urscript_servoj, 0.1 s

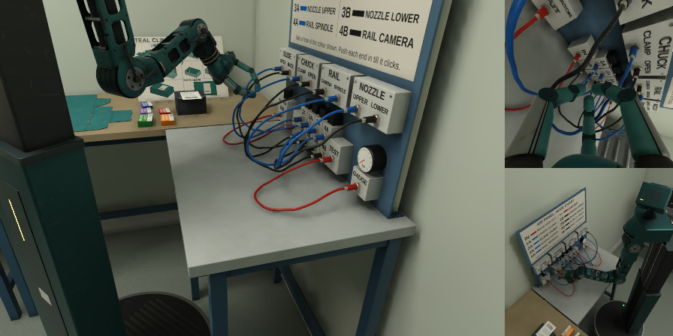R joints -2 0 115 -9 -79 97, 487 -112 181, 37 -74 -57, -48 -67 56, 12, tips 0 -15 152, 12 7 152, -12 7 152. Torso joints 828. Base. Camera -360 -697 444, 73 50 -46, 57 -82 2
servoj([-0.0397, 0.0027, 2.0077, -0.1598, -1.3777, 1.6980])
rq_move(235)
set_thumb([0.000, -0.015, 0.152])
set_index([0.012, 0.007, 0.152])
set_middle([-0.012, 0.007, 0.152])
set_torso([0.828])
set_base([0.000, 0.000, 0.0000])

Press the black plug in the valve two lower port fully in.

servoj([0.0092, 0.0010, 1.9051, -0.1248, -1.2653, 1.6801])
rq_move(232)
set_index([0.013, 0.008, 0.152])
set_middle([-0.013, 0.007, 0.152])
set_base([0.000, 0.000, -0.0001])
